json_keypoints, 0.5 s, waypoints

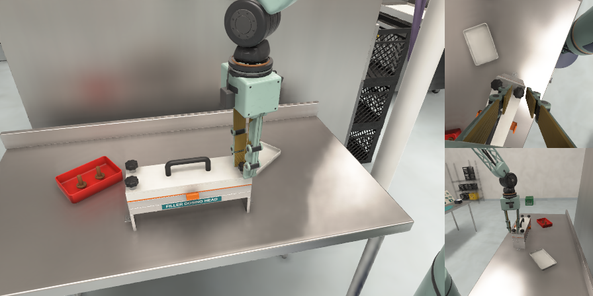R 469 -382 1012, 0 0 -100, -20 98 0, 42. Base. Camera 674 234 1505, -19 -80 -57, -97 23 1
{"arm": {"points": [469.2, -381.7, 1131.8, 475.1, -411.9, 1011.8, 462.7, -351.7, 1011.8]}, "base": [0.0, 0.0, 0.000]}

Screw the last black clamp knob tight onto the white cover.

{"arm": {"points": [469.2, -381.7, 1152.2, 475.1, -413.7, 1032.2, 462.6, -350.0, 1032.1]}, "base": [-0.1, 0.0, 0.000]}
